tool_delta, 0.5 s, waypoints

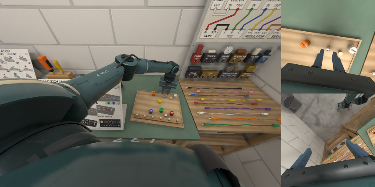R 553 129 -81, 0 100 0, -86 0 52, 110. L 179 513 485, -1 100 0, 97 1 -23, 27. Base. Head 31 47. Camera 574, 0 73 68, 100 0 0

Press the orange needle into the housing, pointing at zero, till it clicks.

R500500500 L500500524500500500500 B500500500 E499500
